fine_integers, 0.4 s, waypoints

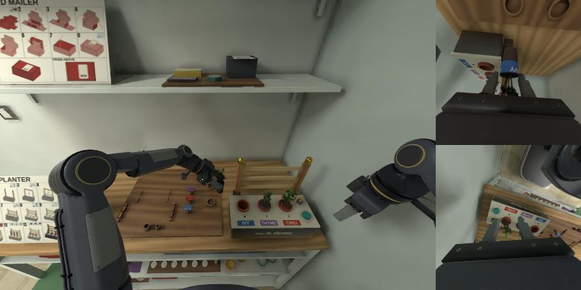R 274 -358 332, 15 7 -99, -43 90 0, 41. L 514 -16 179, -2 -70 -71, 100 -1 -2, 44. Base. Camera 60 -2 720, 81 -1 -59, -1 -100 0
27389,-35829,33198,-6556,29042,541,4150,51363,-1584,17917,17761,17627,-7489,4361,0,0,0

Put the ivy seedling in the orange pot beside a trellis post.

27403,-35837,33200,-6556,29037,534,4150,43591,-8743,20195,17802,17500,-7598,4011,-1,-1,0
